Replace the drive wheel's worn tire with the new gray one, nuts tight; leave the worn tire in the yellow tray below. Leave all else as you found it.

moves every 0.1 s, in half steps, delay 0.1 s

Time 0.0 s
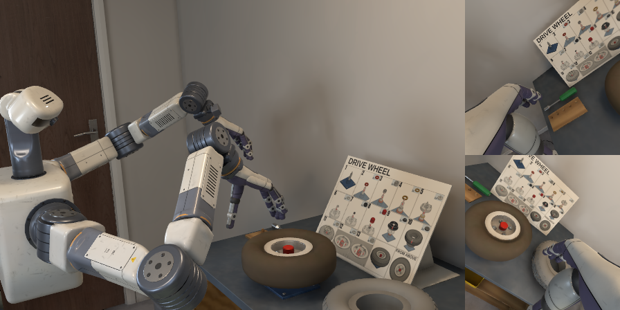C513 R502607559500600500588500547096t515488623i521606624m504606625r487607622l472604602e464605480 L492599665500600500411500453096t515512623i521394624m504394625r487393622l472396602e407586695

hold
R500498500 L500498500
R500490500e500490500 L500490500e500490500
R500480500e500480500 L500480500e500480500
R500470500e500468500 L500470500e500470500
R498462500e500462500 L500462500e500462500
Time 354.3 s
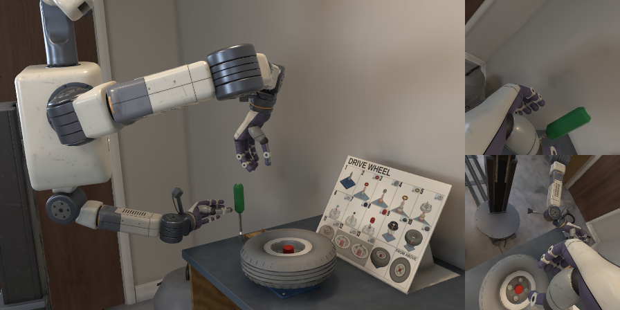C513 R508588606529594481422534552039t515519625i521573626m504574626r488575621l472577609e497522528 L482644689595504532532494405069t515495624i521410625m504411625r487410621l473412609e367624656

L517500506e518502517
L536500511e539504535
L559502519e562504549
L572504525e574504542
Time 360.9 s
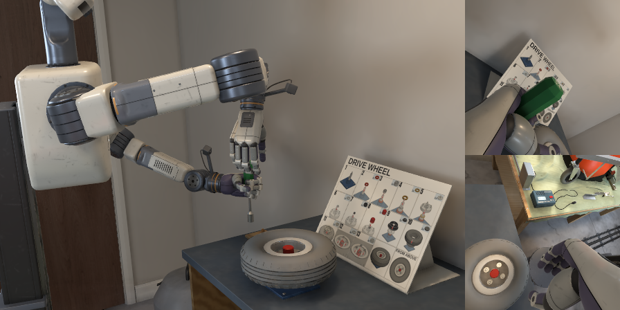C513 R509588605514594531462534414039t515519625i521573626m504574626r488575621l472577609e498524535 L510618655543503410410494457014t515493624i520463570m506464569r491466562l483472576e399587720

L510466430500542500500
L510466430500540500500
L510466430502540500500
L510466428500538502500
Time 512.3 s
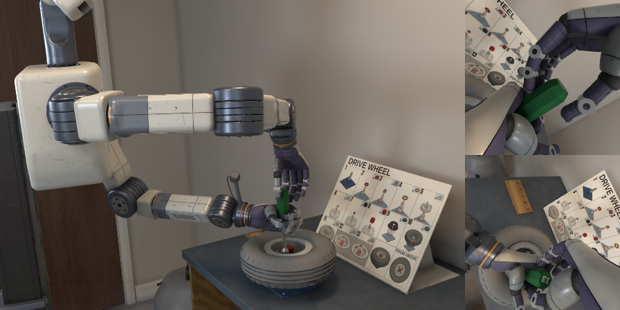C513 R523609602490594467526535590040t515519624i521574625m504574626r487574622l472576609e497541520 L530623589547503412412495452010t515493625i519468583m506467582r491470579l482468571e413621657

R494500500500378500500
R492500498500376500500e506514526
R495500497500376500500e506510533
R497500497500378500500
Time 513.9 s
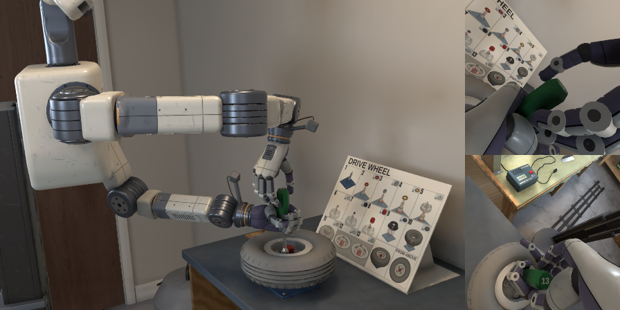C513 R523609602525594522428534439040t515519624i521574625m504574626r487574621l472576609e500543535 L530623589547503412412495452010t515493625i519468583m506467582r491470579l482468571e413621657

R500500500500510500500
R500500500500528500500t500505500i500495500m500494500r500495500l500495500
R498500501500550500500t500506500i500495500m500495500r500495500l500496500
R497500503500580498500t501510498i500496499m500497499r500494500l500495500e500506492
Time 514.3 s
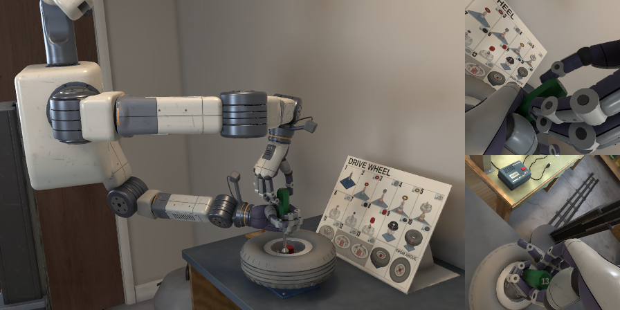C513 R523609602529594517418534454029t515524625i521569626m504568626r487568622l472569609e500544535 L530623590547503412412495452010t515493625i519468583m506467582r491470579l482468571e413621657

R499500506500604498500t502525492i500489496m500494497
R500500506500618500500t504536485i499482494m500490495e499504481
R500500506500622500500t503531488i499483495
R503500505500622500500t504533486i499481494m501487495e497498470
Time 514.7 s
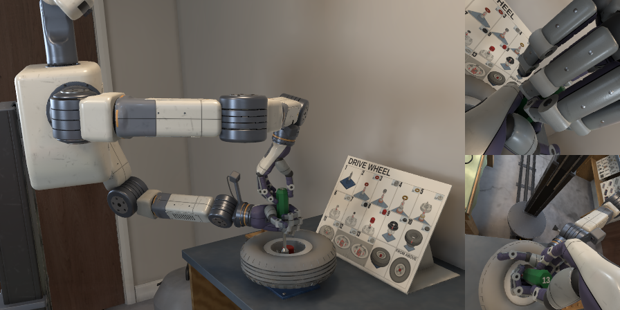C513 R523609602533594491409534524025t515529624i521568625m503569625r487564621l472566609e499545531 L530623590547503412412495452010t515493625i519468583m506467582r491470579l482468571e413621657

R503500505500622500500t504531487
R505500503500622498500t503529488i499482494
R505500503499620498500t503526490i499483495m501488496e494488466
R508500502499622498500t503524491i499485496
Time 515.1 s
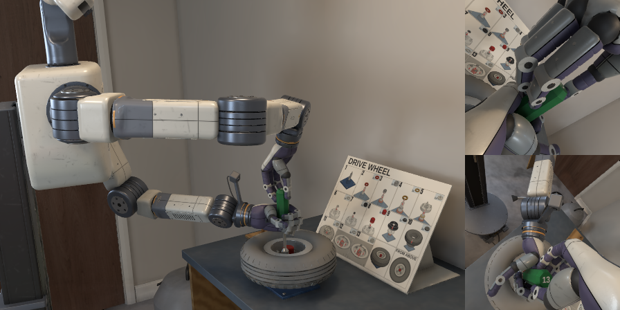C513 R523609603515594470457534584025t515529624i521568625m504569625r487563621l472566609e498544524 L530623590547503412412495452010t515493625i519468583m506467582r491470579l482468571e413621657

R508500500498622500500t502522492m501489496e495474472
R507500498498622500500i499486496e495472478
R505500497498622500500t502521493i499487496
R505500497498622500500t502520494m500490497
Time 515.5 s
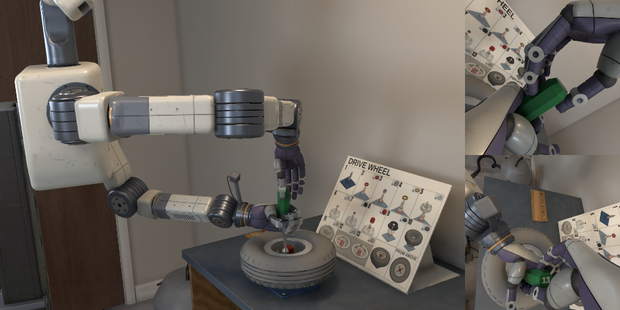C513 R523609603487594468534534587025t515528624i521568625m504569625r487563621l472566609e497540520 L530623590547503412412494452010t515493625i519468583m506467582r491470579l482468571e413622657

R503500495498620500500t502521493e500476502
R503500495498622500500
R503500495498622500500t502524492i499486497
R501500494500622502500t503526491i499485496m501489497e506490526
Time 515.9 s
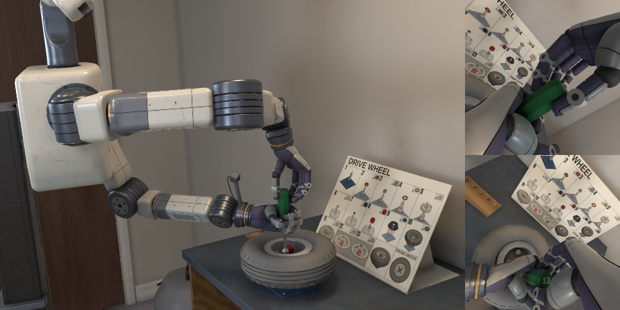C513 R523609602468594488588534533025t515528624i521568625m504569625r487563621l472566609e497536520 L530623589547503412412494452010t515493625i519468583m506467582r491470579l482468571e413622658

R499500496500622502500t503527490i499484495m501489496
R497500495500622502500t503526490
R497500495500622502500t502524491i500485496e508506535
R497500495500622502500
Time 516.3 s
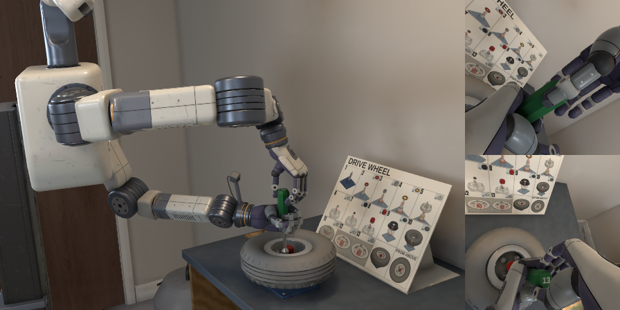C513 R523609602470594516583534456025t515528624i521568625m504569625r487563621l472566609e499536526 L530623589547503412412495452010t515493625i519468583m506467582r491470579l482468571e413622658

R495500497500622502500e507506539
R492500498500622502500
R494500499500612500500t502523492i499486496
R496500501500574500500
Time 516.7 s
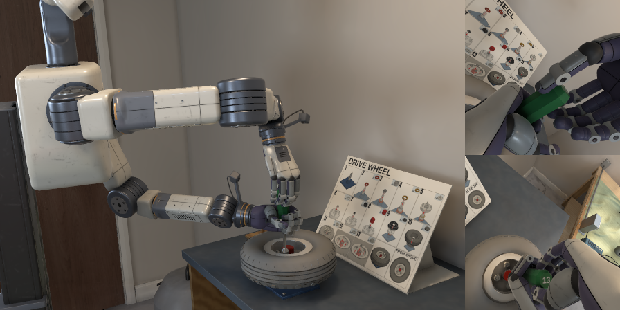C513 R523609602492594533524534409025t514528624i522568625m504569625r487563621l472566609e500538532 L530623589547503412412495452010t515493625i519468583m506467582r491470579l482468571e413621657

R500500500500532500500t503522492i499487496m500489496
R500500500t504522493
hold
hold
hold
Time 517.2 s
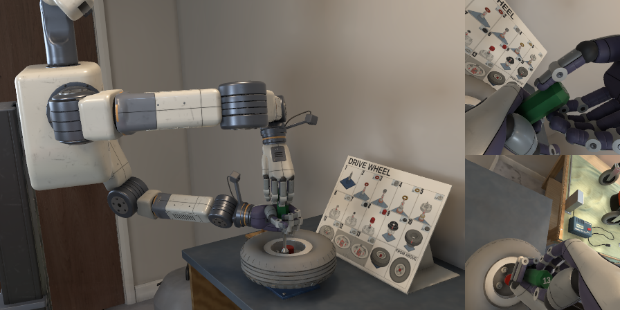C513 R523609602496594533511533406025t513528624i522567625m504569625r487563621l472566609e500539533 L530623589547503412412495452010t515493625i519468583m506467582r491470579l482468571e413621657

Le505498512
Rt506523493
Le513494522
hold
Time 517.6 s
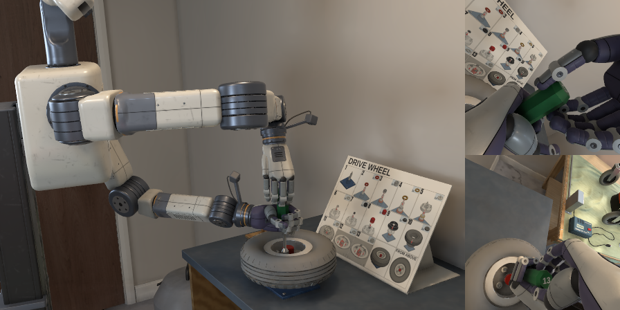C513 R523609602496594533511534406025t514528624i522567625m504569625r487563621l472566609e500539533 L530623589548503412412494452010t515493625i519468583m506467582r491470579l482468571e414621660

Le518488527
Le521486530
L501500502500494500500e517488523
L509500506500474502500
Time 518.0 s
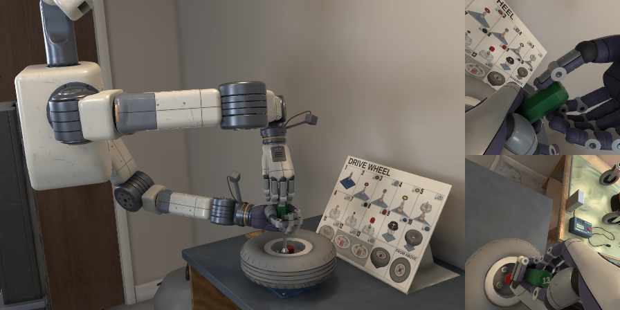C513 R523609602496594533511534406025t515528624i522567625m504569625r487563621l472566609e500539533 L530623590549503413413495451010t515493625i519468583m506467582r491470579l482468571e418619665

L514500510500452500500
L514500512500440500500e473520404
L513500514500436500500e481510396
L512498511500454500500e490502417
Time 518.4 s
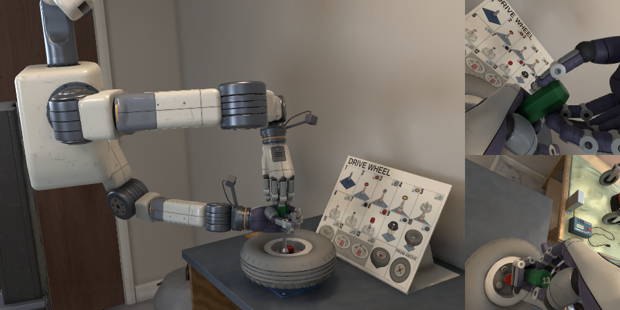C513 R523609602496594533511534406025t515528624i522567625m504568625r487563621l472566609e500539533 L534623593577503436436495423010t515493625i519468583m506467582r491470579l482468571e414622649

L507502506500476502500
R500500502
hold
hold
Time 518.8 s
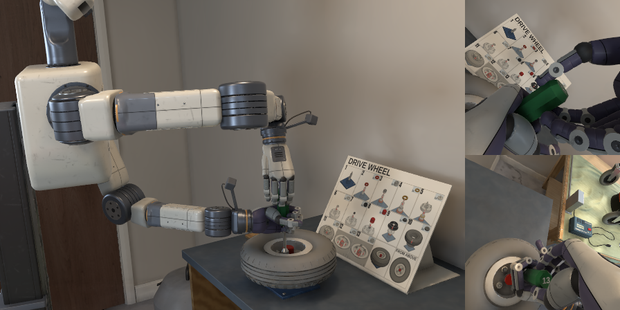C513 R523609602496594533511534406025t515528624i522567625m504568625r487563621l472566609e500539533 L535623594583504444445494417010t515493625i519468583m506467582r491470579l482468571e413622642

hold
hold
L500498498
L501494494498504500500
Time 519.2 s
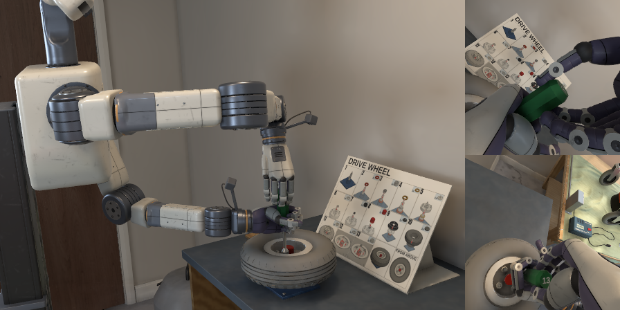C513 R523609602496594533511534406025t515528624i522567625m504568625r487563621l472566609e500539533 L535623594583504444444494417010t515493625i519468583m506467582r491470579l482468571e413622642

L502492490498508500500e511498515
L502494492e513498516
hold
hold
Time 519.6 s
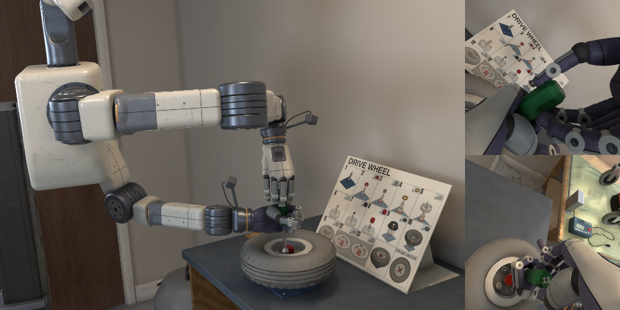C513 R523609602496594533511533406025t515528624i522568625m504569625r487563621l472566609e500539533 L536622593581503441442494419010t515493625i519468583m506467582r491470579l482468571e414621645

hold
Li500499494m500501491r500502489l501501491
Lm500501491
Li500499494m500500492r500500491l500500493
Li500498495m500498494r500498494l500498495
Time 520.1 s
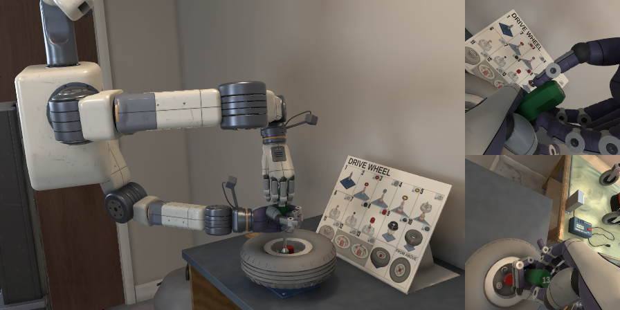C513 R523609602496594533511533406025t515528624i522568625m504569625r487563621l472566609e500539533 L536622593581503441441494419010t515493625i519467577m506468574r491472570l482469563e414621645

Li500498495m500497495r500497495l500498496
Li500498495m500497494r499497496l500497496
Li500498495m500498494r499496496l499497497
Li500498495m500498494l499497497
Li500498495r499496497l499497497
Li500498495m499497495r500496497
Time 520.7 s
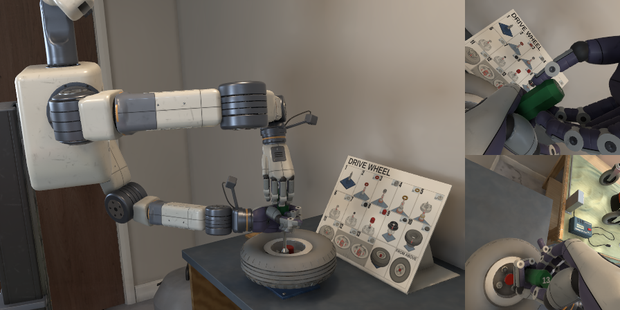C513 R523609602496594533511534406025t515528624i522568625m504569625r487563621l472566609e500539533 L536622593581503441441494419012t515493625i519465572m506466570r490468564l479462555e414621644

Lr500496496
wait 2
Rt502511497i499493498m501495498 L496498493500522500500e508498541
Rt499500500i500499500m500499500 L489498485500542500500
Rt500498500i500502500m500502500r500502500l500502500 L485500486500554500500e511494577
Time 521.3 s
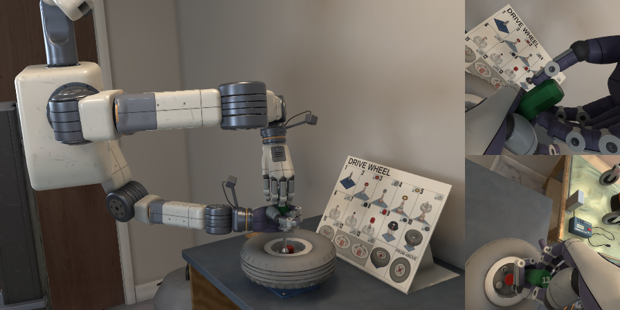C513 R523609602496594534511534407026t516527624i522569625m504568625r487563621l472566609e500539533 L534622591572503431431494428013t515493625i519464572m505465570r490467563l479462554e415621651

Rt499496500i500504500m500505500r500505500l500505500 L483500485500556500500e515490572
Rt498493500i500506500m500507500r500510500l500510500 L481498485500556500500e527480579
Rt498493500i500506500m500503500 L479498486500556500500e542468587
Rt499496500i500503500 L478498490500558500500
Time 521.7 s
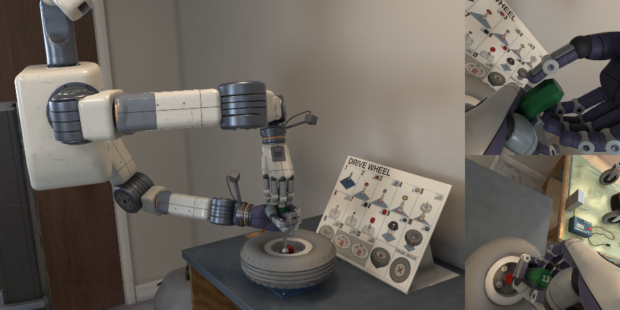C513 R523609602496594534511534407039t515520624i522575625m504575625r487572622l472574609e500539533 L529622588542503409409494458013t515493625i519464572m505465570r490467564l479462554e419618666

Rt500499500i499499500r500502500 L479500493500558500500
L479500495502556500500e569436569
Rt500501500 L478500496502554500500e572432558
Ri500499500 L488498499500536500500e551450534
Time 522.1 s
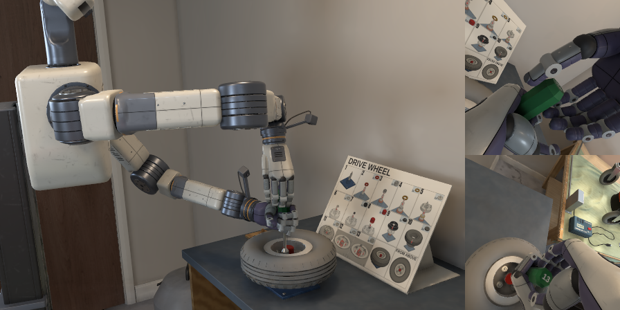C513 R523609602496594534511534407040t515519624i521575625m504574625r487574622l472576609e500539533 L524622586506503400400494494014t515493625i519464571m505464570r490466565l479462554e431607680

L496498499
hold
L499500498502504499500
hold
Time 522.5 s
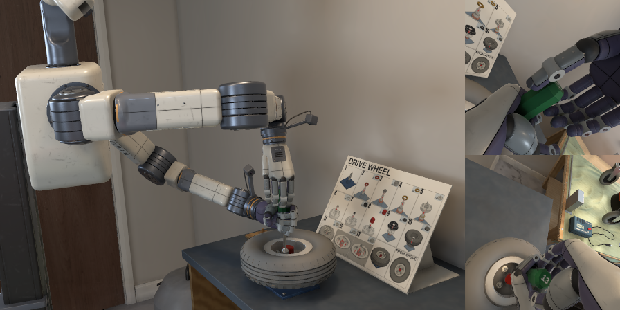C513 R523609602496594534511534407039t515520624i521574625m504574625r487574622l472576609e500539533 L523622586500502400400495500014t515493625i519463571m505464570r490466565l479462554e433605681

hold
L494498499502520500500
L485498500502536500500
L483498502500546500500
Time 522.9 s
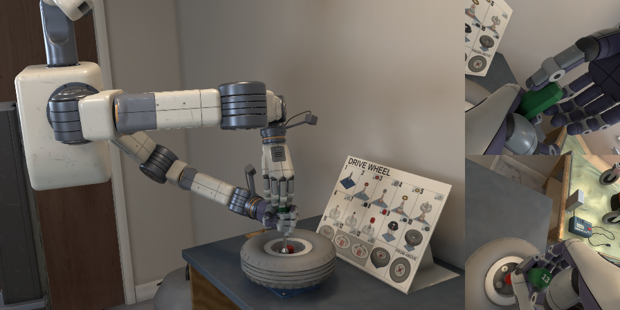C513 R523609602496594534511534407039t515520624i521574625m504574625r487574622l472576609e500539533 L521622586490503401401495510014t515493625i519463571m505464570r490466565l479462554e437601682

L483498504500548500500
L483500504502548499500
L484500504502546499500
L489498503502532499500
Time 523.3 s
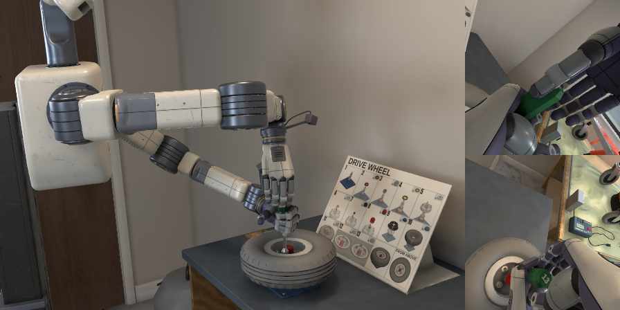C513 R523609602496594534511534407039t515520624i521574625m504574625r487574622l472576609e500539533 L517622588462502408408495538014t515493625i519463571m505464570r490465566l479462554e445595679

hold
L498498500502508500500
hold
hold
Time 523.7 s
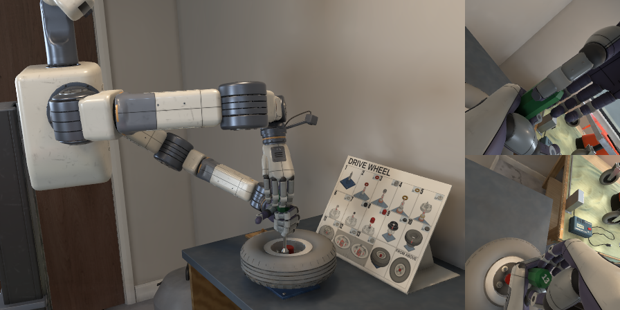C513 R523609602496594534511534407039t515520624i521574625m504574625r487574622l472576609e500539533 L516622588457502410410495543015t515493625i520463571m505464570r490466564l479462554e447594677

Rt500505500i500491500m500495500r500495500l500494500
R500500498500502500500
Rt500505500i500501500m500495500r500495500l500495500
Rt500504500m500495500r500495500l501496500
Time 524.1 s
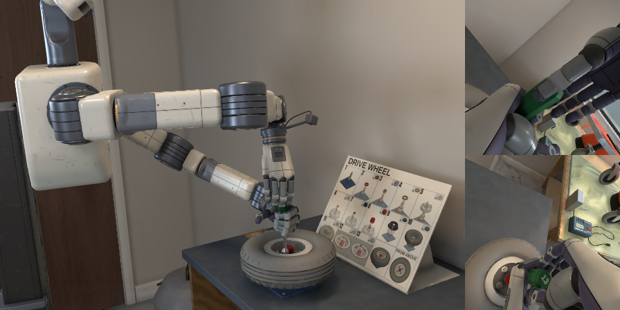C513 R523609602497594534510534406030t515524624i521570626m504569625r487569622l472570609e500539533 L516622588456502410410494543014t515493625i520463571m505464570r490466563l479462554e447594678

Rt500504500
Rt501514496i500489498m500496498r500496500l500497500
Rt503528490i499481496m501493497
Rt505538483i499477493m501488495 Li500502505m500500508r500500509l501500507
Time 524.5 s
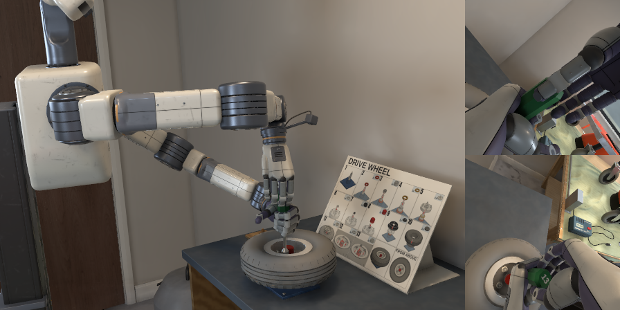C513 R523609602496594533510534406026t515528624i521570625m504569625r487564622l472567609e500539533 L516622588456502410410494544015t515493625i520463571m505464570r490466563l479462554e447594677

Rt504529488i499482495m501490496 Lm500498510r500498511l501500508
Rt505529488i499481495m501489496 Li500501506m501497512r500498511l501499509
R500500502t506530487i499479494m501487496 Li500501506m500500508r500497511l501501505
Rt506531486m501487495 Li500502505m500504503r500502505l501503503
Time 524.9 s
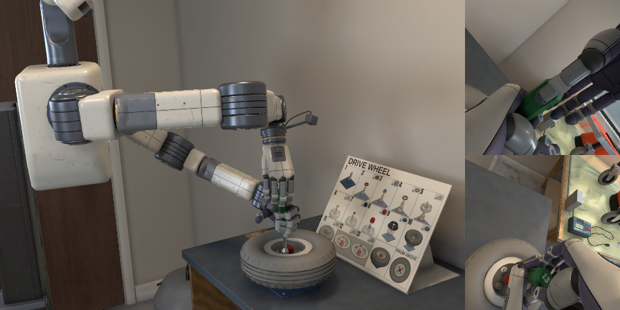C513 R523609602496594533510533406025t514530623i521570625m504569625r487564622l472566609e500539533 L516621588455502411411495545014t515493625i519465578m505462583r490464577l480462564e448593677

Rt505528488i499480494m500488495 Li500503504r501505502l501503502
Rt505525490i499482495m500489496 Lm501503498r501505498l501503503
Rt505523491i499483495 Ll501502503
Rt506522492 Ll501502504
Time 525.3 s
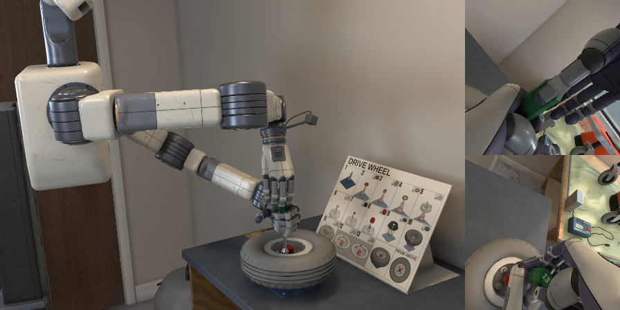C513 R523609602497594533510533406025t514529623i521570625m503569625r487564622l472566609e500539534 L516621588455503411411495545010t515493625i519468582m506467582r491469578l482467569e448593677

Ri499484496m501490497 Ll501502504
Ll501501503
Rt505522493i499485496 Li500501501
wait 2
L499502498e507490504
Le516474508
Rt506523492i499484496 Le524464510
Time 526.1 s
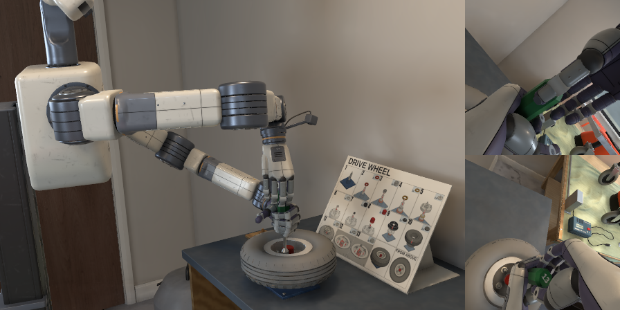C513 R523609602497594533510533406026t514529624i521570625m504569625r487564622l472566609e500539533 L516621588455503411411495545010t515493625i519469583m506467582r491469579l482468571e449591678

Le525460508
Le524460504
Le525460500
Le526460496
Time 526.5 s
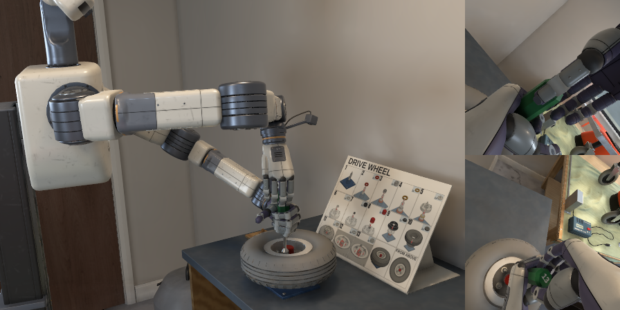C513 R523609602497594533510533406026t514529624i521570625m504569625r487564622l472566609e500539533 L516621588455503411411495545010t515493625i519469583m506467582r491469579l482468571e454583678

Le524460494
Le525460490
Le524462488
Le525462484
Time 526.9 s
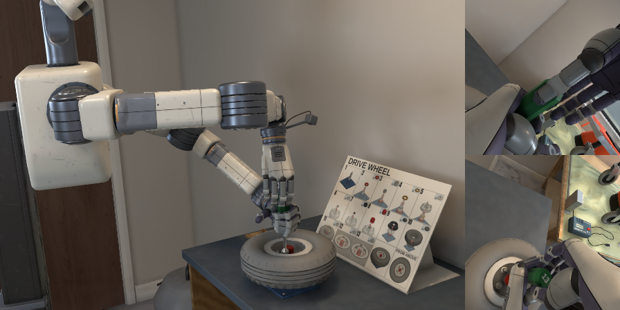C513 R523609602497594533510533406026t514529624i521570625m504569625r487564622l472566609e500539533 L516621588455503411411495545010t515493625i519469583m506467582r491469579l482468571e459575677

Le524460479
Le523462475
L500504498500496500500e516468479
L513506499500470500500e494494525
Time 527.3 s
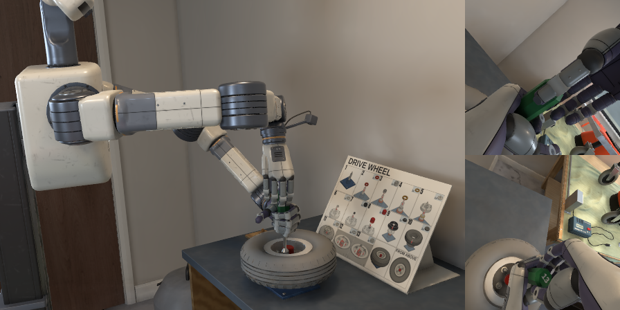C513 R523609602497594533510533406026t514529624i521570625m504569625r487564622l472566609e500539533 L516621588455503411411495545010t515493625i519469583m506467582r491469579l482468571e464568672

L525508500500442500500
L526508505500430500500
L524504504500432500500
L522504504501440502500
